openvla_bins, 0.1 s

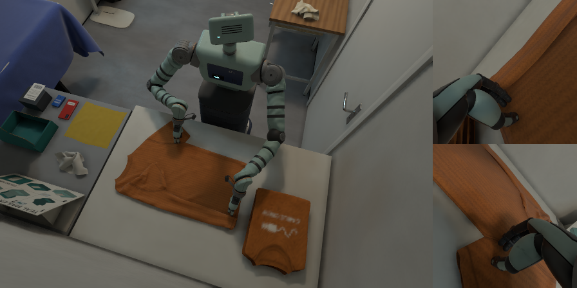R -211 -28 1445, -1 42 91, -30 86 -41, 20, tips 13 23 104, 18 56 105, 4 55 105. L 78 325 1282, -2 46 89, 31 -84 45, 20, tips 13 -23 104, 17 -55 105, 4 -56 105. Base. Camera 1315, 1 -42 -91

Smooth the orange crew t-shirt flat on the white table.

128 128 127 128 128 128 73 128 126 128 128 130 128 128 130 128 128 128 127 128 128 128 68 128 130 128 128 126 128 128 127 128 128 128 128
